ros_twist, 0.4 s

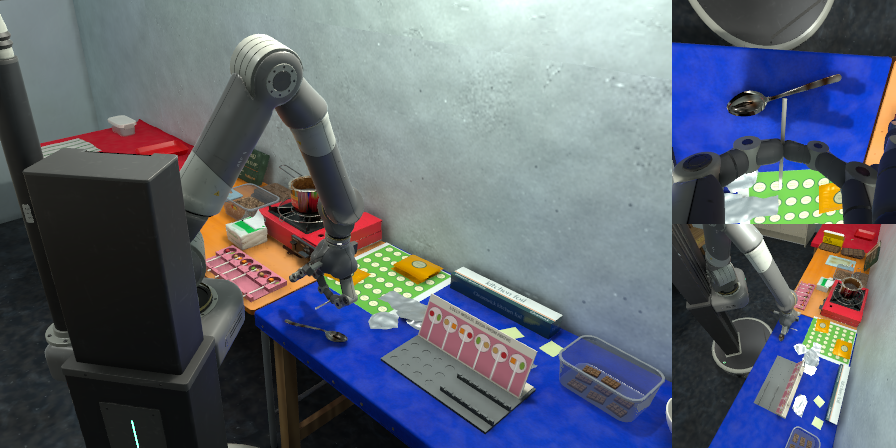R 366 -243 87, 8 11 -99, 61 78 13, 0, tips 0 -12 158, 30 118 163, 0 8 160, -30 113 166. Base. Camera -798 -481 917, 87 17 -46, 19 -98 -1

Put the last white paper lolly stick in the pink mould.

twist: {linear: {x: 0.114, y: 0.211, z: 0.000}, angular: {x: 0.00, y: 0.00, z: 0.00}}
gripper: {position: 0.000}
thumb: {thumb_x: 0.000, thumb_y: 0.000, thumb_z: 0.000}
index: {index_x: 0.000, index_y: 0.000, index_z: 0.000}
middle: {middle_x: 0.000, middle_y: 0.000, middle_z: 0.000}
ring: {ring_x: 0.000, ring_y: 0.000, ring_z: 0.000}
cmd_vel: {linear: {x: 0.000, y: 0.000}, angular: {z: 0.000}}
